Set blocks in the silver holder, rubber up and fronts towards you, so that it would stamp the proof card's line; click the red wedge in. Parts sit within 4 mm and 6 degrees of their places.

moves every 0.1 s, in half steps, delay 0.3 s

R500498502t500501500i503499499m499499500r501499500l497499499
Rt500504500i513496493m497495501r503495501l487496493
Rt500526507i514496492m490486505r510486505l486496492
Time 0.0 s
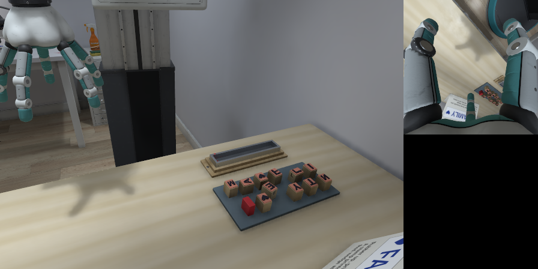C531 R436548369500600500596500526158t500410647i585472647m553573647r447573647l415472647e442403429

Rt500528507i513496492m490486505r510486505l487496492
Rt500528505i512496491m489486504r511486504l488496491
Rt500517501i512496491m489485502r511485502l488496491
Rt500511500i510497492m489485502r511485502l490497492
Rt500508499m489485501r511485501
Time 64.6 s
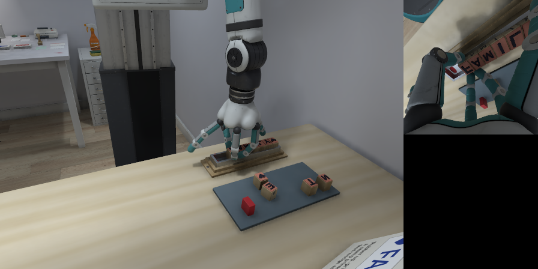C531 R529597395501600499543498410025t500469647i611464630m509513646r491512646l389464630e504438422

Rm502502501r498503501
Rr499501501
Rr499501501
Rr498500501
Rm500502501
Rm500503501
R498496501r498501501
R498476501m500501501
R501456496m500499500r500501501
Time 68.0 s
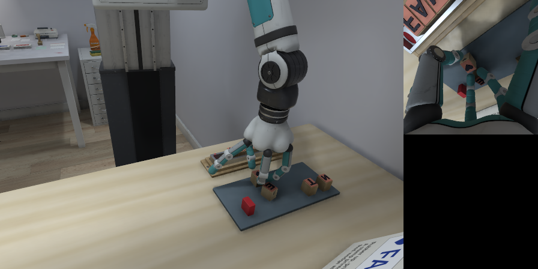C531 R542597374500600500543500410035t500465647i611464630m512516647r488517647l389464630e504449417

R498498501
hold
R499498498500504500500
R499498496500508500500
hold
hold
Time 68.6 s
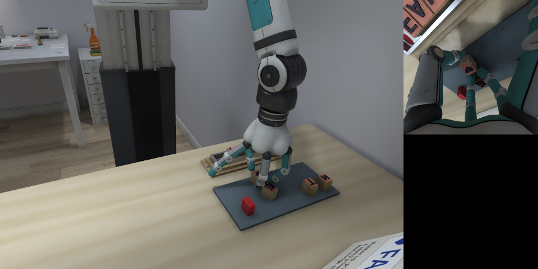C531 R542599374500600500542500409035t500465647i611464630m512516647r488517647l389464630e505451417

hold
Rt500504500m498498500r501498500
hold
Rt500505500
Rt500504500m498498500r502498500
hold
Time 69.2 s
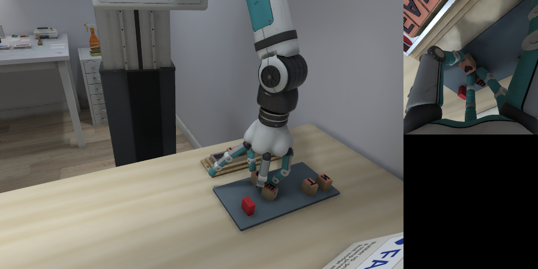C531 R542599374499600500539500408032t500467647i611464630m512516647r488516647l389464630e505451416

Rm499498500r502498500
Rm498497500
Rr501498500
Rt500502499
Rm498496498r501498500
Rt500503498r502497499
Rt500504498m499496498r502496499
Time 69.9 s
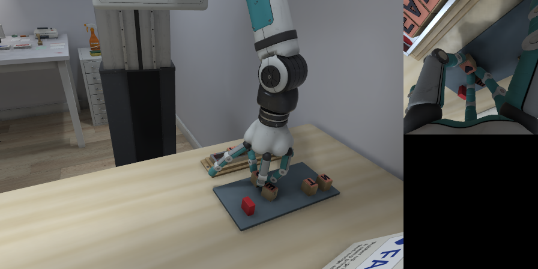C531 R542599374499600500539500408025t500471647i611464630m509513648r491513647l389464630e505451416

R498492501r502496498
R498466501t500505498m500497499
R495440505
R474442523506500501500
R452458544511498505500
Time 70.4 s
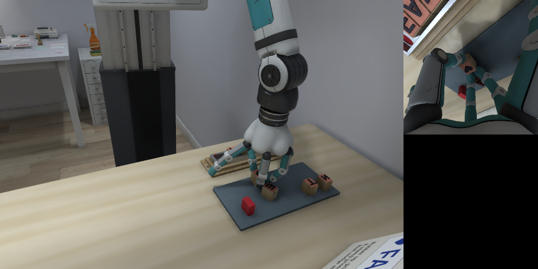C531 R542598374499600500539500408023t500471646i611464630m509512647r492512647l389464630e505451416

R437480559515496508500
R433494564517496508500
R439500557517496508500
R450500546513496505500
R471500526
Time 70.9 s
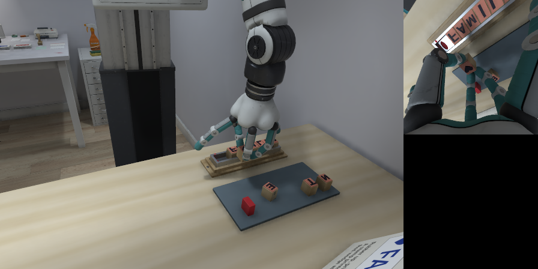C531 R531587384496600508541509409023t500471646i611464630m509512647r492512647l389464630e500438419

R489498510
R497498503501500502500
hold
hold
R496512501499502498500
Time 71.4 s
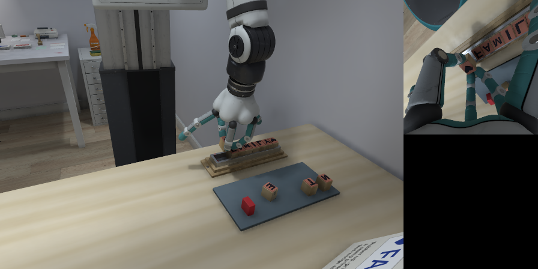C531 R523587392493599515542517411023t500471646i611464630m509512647r492512647l389464630e498435419

R496524501497504497500
R496526501
R498520501
R500510498
R501502496497500497500
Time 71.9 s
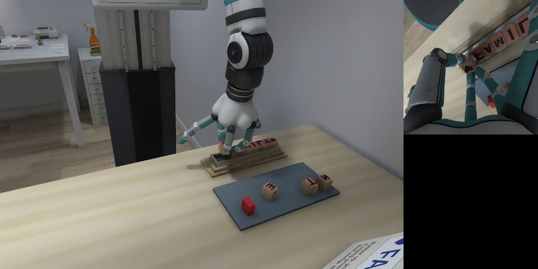C531 R523591392493599515541516410023t500471646i611464630m509512647r492512647l389464630e498437418

R498500500491500494500
R495500503485500492500
R494500507480500491500
R496502509478500491500
R498508508
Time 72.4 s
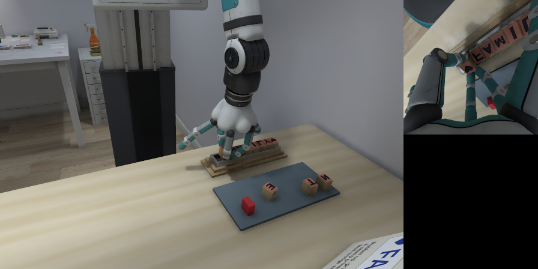C531 R523594391496599510541511410022t500471646i611464630m509512647r492512647l389464630e499439417

R501512506497500497500
R501512504
R501508504
hold
Rt500500501r499500499
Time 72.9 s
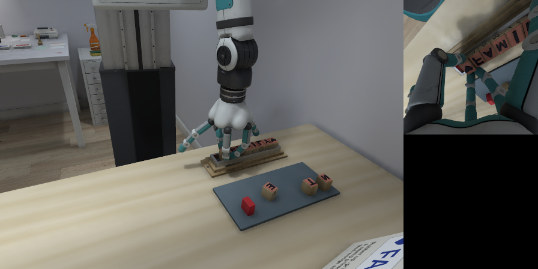C531 R523596393501600499541498409022t500471646i611464630m509512647r492512647l389464630e500437419

Rt500501501
Rt500502500r499499499
Rt500495500m501502500r498501500
R498500501t500496499r498502500
Rt500496499m502502500
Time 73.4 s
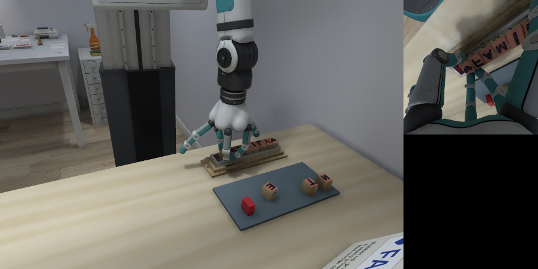C531 R524597393501600499541498409023t500470647i611464630m508511647r491512646l389464630e501438419

Rt500496500r499503500
Rt500497500m503501500
Rm504501501
Rm504502501
Rm504503502r500501501
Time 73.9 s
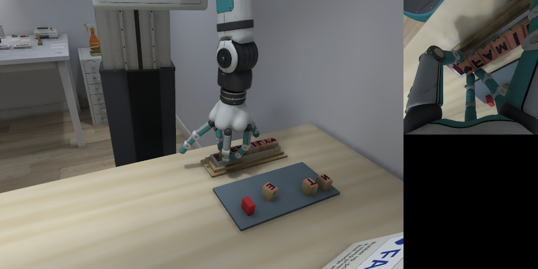C531 R523597393501600499541498409030t500465647i611464630m509513646r489515646l389464630e501438419

Rm504504503r500500501
Rt500501500m502504502
Rm501505502
Rm500506502r499500500
Rm499506502
R498496501
R498480501
R499464496
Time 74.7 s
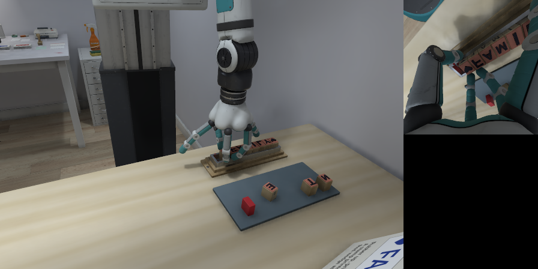C531 R524597393501600499541498409033t500464647i611464630m512515647r489515647l389464630e501438419

R505462470r500501500
R511472443t500501500
R516484424502498500500
R516494413
R517498412500496502500
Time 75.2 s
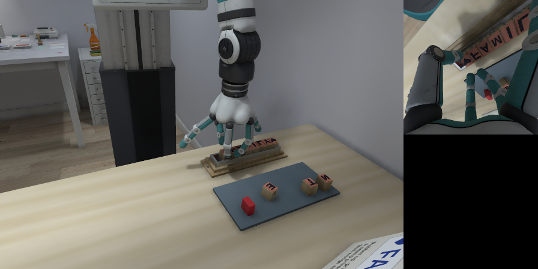C531 R524591390501600499541498409036t500464647i611464630m511520649r489516647l389464630e499434420

R519498412
R518498414500498500500
R516502417500498500500
R514514433
R510524451
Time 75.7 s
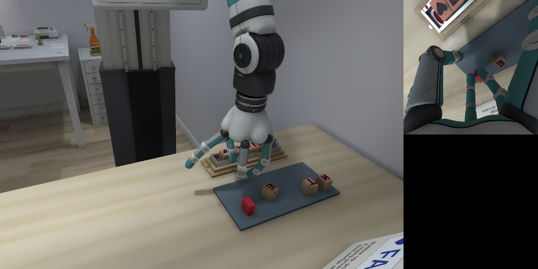C531 R530589367500600500544500410035t500465647i611464630m511520649r489516647l389464630e496442414

R504516474
R499504494
hold
hold
R500510502
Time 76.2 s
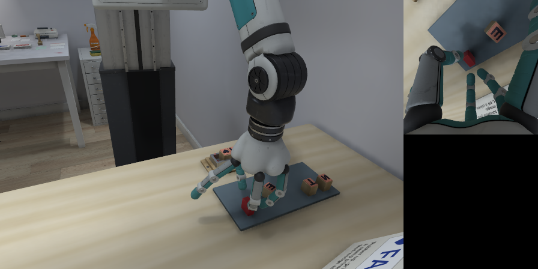C531 R533593351499600500544501410035t500465647i611464630m511520649r489516647l389464630e495455408

R501524502
R500526502
R498520501
R498510501
hold
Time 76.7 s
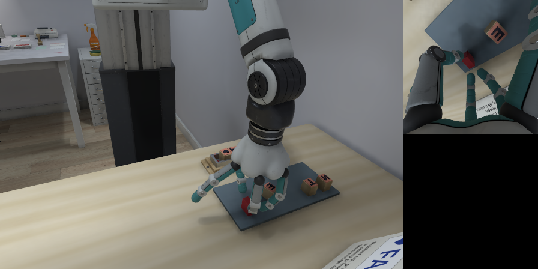C531 R533596351500600500544500410035t500465647i611464630m511520649r489516647l389464630e496457408

hold
hold
R498498501t500504500m500497500r501498500
hold
Rm500496500r501498500
Rm499496499r501498500
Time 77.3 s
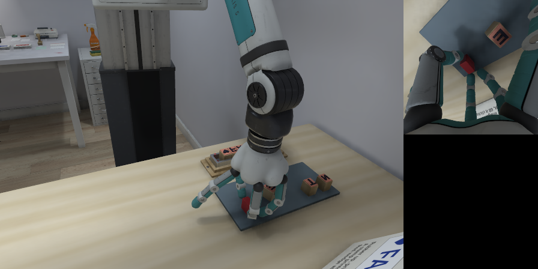C531 R533599351500600500544500410035t500466647i611464630m511520649r489516647l389464630e496459408

Rm499496499r501498500
Rm498496499r501498500
Rm498497499r502498500
Rm497497499
Rm498497499r502498500
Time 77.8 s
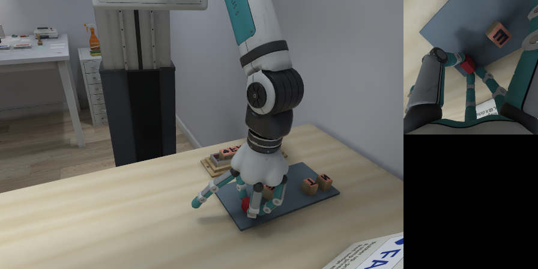C531 R533599351500600500544500410027t500469647i611464630m510514648r490513647l389464630e496459408

Rr502497499
Rm498497498
Rt500502499m498497498
R498492501t500503499m498497498r501498499
R498464501t500504499m498496498r502497499
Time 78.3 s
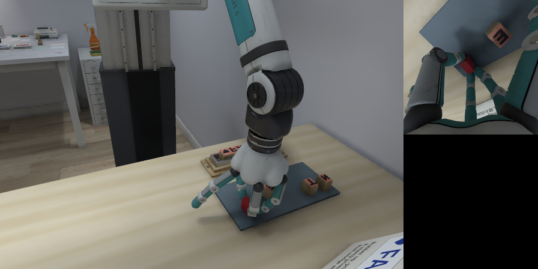C531 R533599351500600500544500410023t500469647i611464630m508511648r492511647l389464630e496459408

R496436507t500505499
R485438538504500501500t500506498
R471462571509502504500r503497498
R462482590511502507500
R460494597513502507500
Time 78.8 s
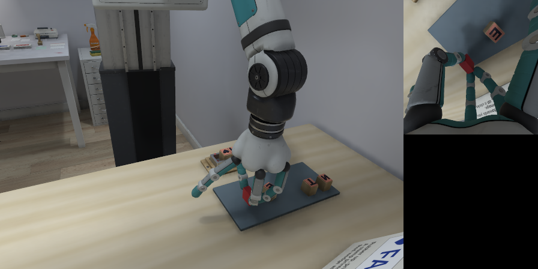C531 R533590352500600500544500410021t500470647i611464630m507510647r493510647l389464630e495453409

R460500599513502505500
R460502597513502505500
R465500586511502505500
R471498569509502504500
R482498539
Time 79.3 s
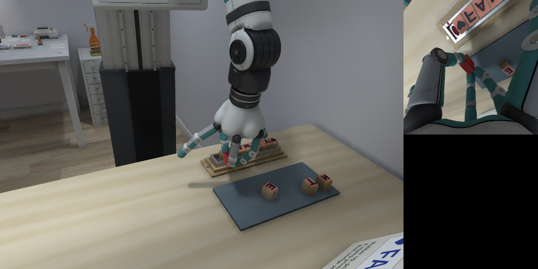C531 R523587378495599510542511410021t500470647i611464630m508510647r493510647l389464630e495439414

hold
hold
R498500501
R500502502500500502500
R501512502497496503500
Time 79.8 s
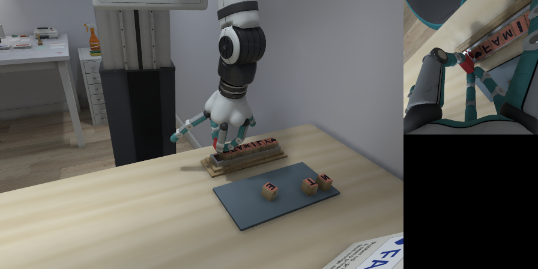C531 R518587390493599515541517410021t500470647i611464630m508510647r493510647l389464630e495434417

R505524503493492503500
R503526503495494503500
R500520502
R500510500498498500500
R500502498497500497500
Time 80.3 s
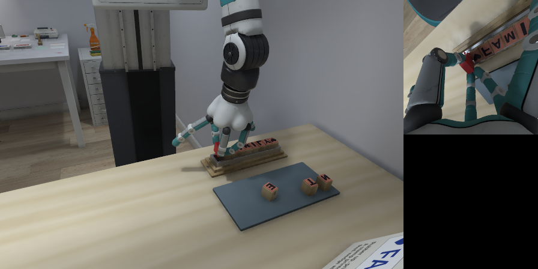C531 R519591390490599512544515411021t500470647i611464630m508510647r493510647l389464630e497437417

R498498500491500496500
R496498501485500492500
R496500507480500491500
R496500507480500491500
R497504505487500493500t500499500m499500499r499499499
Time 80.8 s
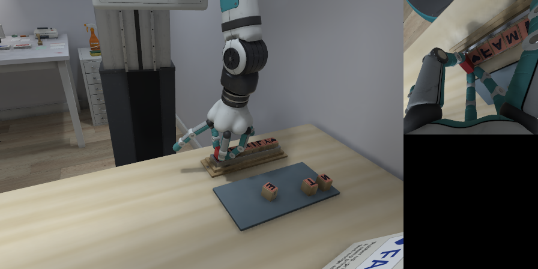C531 R520594390491599507545510411021t500470647i611464630m508510647r493510647l389464630e499439417

R497508503497500497500m498499499r499500500
R498510501t500501499r498500500
R498510501502500500500t500503499r500499500
R498506501t500505498m498498499r501499499
Rt500506498r502499499
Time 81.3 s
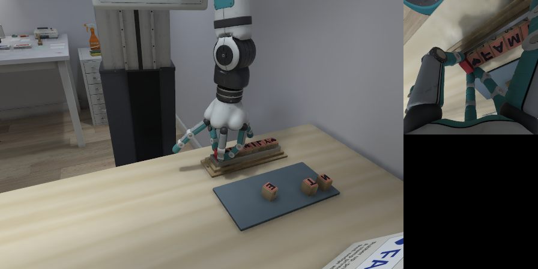C531 R519595390497600496545498411022t500468647i611464630m507510647r492510647l389464630e499436419

hold
hold
Rt500496499m502502500r498502500
Rt500497499
Rt500497499
